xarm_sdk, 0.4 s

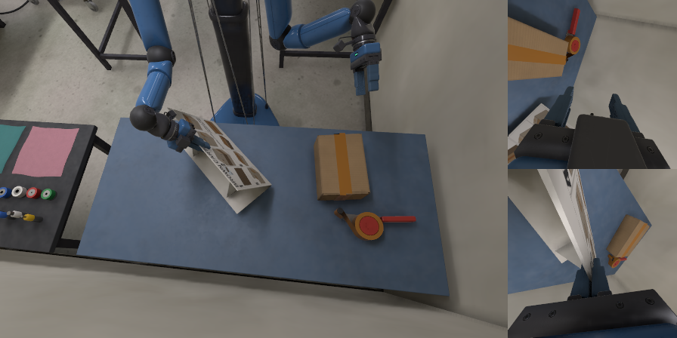R 571 7 284, 2 64 -77, -62 61 49, 7. L 393 528 405, 86 18 -47, 44 17 88, 65. Base. Camera 921 261 1067, -34 -9 -94, -9 99 -6
right.set_servo_cartesian([570.7, 7.0, 283.9, 147.2, 24.4, -149.4])
right.set_gripper_position(65)
left.set_servo_cartesian([393.2, 527.8, 405.3, 118.2, 4.0, 103.9])
left.set_gripper_position(590)
base.move(0.0, 0.0, 0.0)

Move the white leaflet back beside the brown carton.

right.set_servo_cartesian([549.4, 45.9, 285.5, 146.8, 24.5, -137.6])
right.set_gripper_position(0)
left.set_servo_cartesian([392.9, 528.1, 405.3, 118.2, 4.0, 103.9])
